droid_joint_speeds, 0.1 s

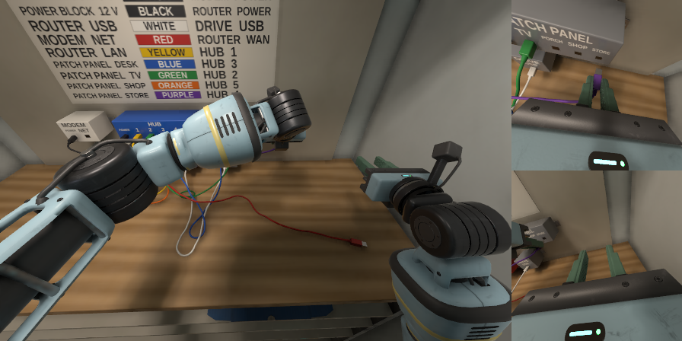R joints 41 10 -1 141 4 -79 9, 530 -269 212, 98 0 -20, 0 -100 -1, 34. L joints 112 -1 -78 71 40 -83 71, 667 -65 190, 73 -2 -68, 0 -100 3, 14. Torso joints 426. Base. Head 0 40. Camera 188 1 475, 76 0 -64, 0 -100 0

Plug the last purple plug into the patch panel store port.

[0.00, 0.00, 0.00, 0.00, 0.00, 0.00, 0.00, 0.69, 0.02, -0.01, 0.03, -0.12, 0.02, 0.06, -0.09, 1.00, 0.000, 0.000, 0.000, 0.00, 0.00, 0.00]
